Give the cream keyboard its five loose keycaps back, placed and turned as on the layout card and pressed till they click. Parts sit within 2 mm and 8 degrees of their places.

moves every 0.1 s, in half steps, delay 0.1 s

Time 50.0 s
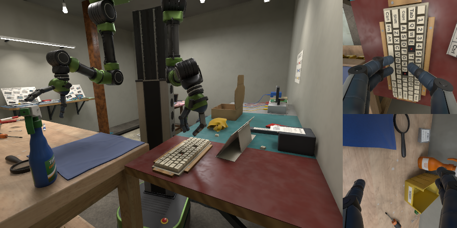C512 R362527437472577442466436431126t500425646i512574647m488574647e408495532 L521551411480597515576525440024t500522646i512481647m488481647e508495500

L611444465504416502500t500499500
L617450460503416503500
L621452455501416504500
L624460452501418504500
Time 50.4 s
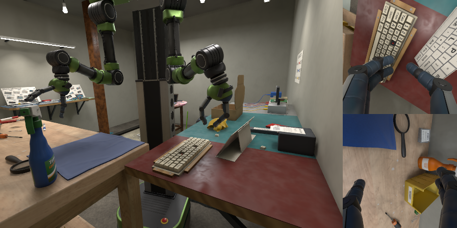C512 R362527437472577442466436431126t500425646i512574647m488574647e408495532 L540541405472596504595528485022t500521646i512481647m488481647e510495487

L624468452499418506500
L616488456498418507500
L609510462498418510500
L590544477499418511500
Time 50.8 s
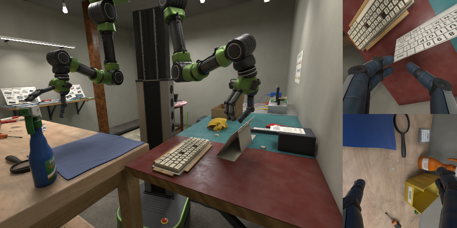C512 R362527437472577442466436431126t500425646i512574647m488574647e408495532 L561537396469594489589533531022t500520646i512481647m488481647e519493472

L576570492499418514500
L557586510503418513500
L549588522506418511500
L546576534514420504500
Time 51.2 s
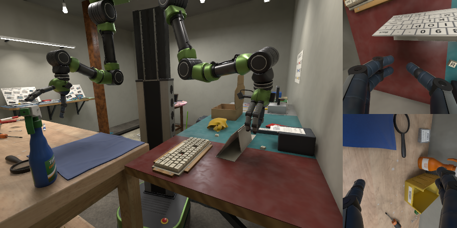C512 R363527437472577442466436431126t500425646i512574647m488574647e408495532 L574549394470592474561539569022t500520646i512481647m488481647e527490465

L550560544520420499500
L556538552525426492500
L559524555529430489500
L553512552529442489500
